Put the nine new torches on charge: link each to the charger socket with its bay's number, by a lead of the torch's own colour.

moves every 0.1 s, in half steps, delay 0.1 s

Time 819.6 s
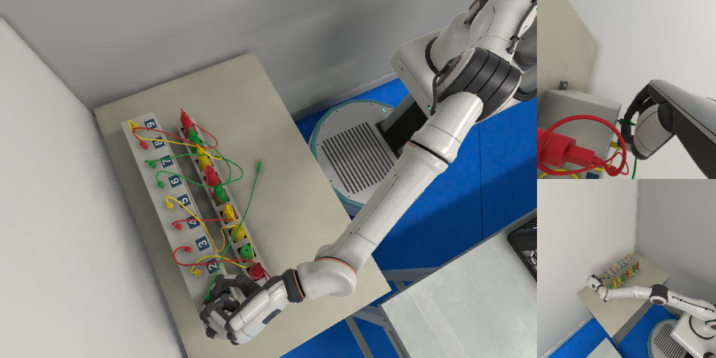C572 R478683239414541529464491407000t524551654i526579657m509564589r485562579l468559572e596606327

hold
hold
hold
R498506506
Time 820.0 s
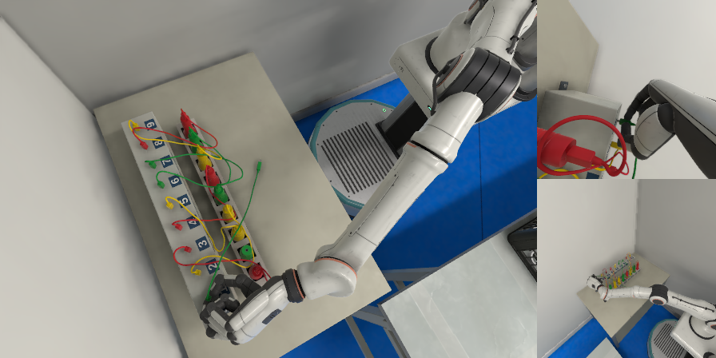C572 R478683239414542530464491407000t524552654i526579657m509564589r485562579l468559572e596606327

R497508508
R499510508499500502500
R499510508497500501500
R499512508
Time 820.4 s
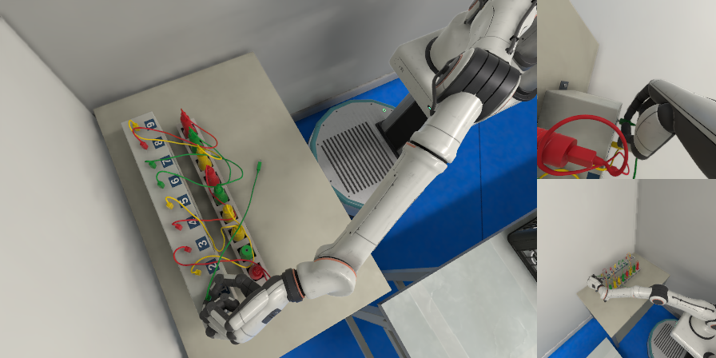C572 R478684239414541529464491407000t524552654i526579657m509564589r485562579l468559572e596606327

R499514508
R499516508500500500500
R499518508
R499518510498500499500
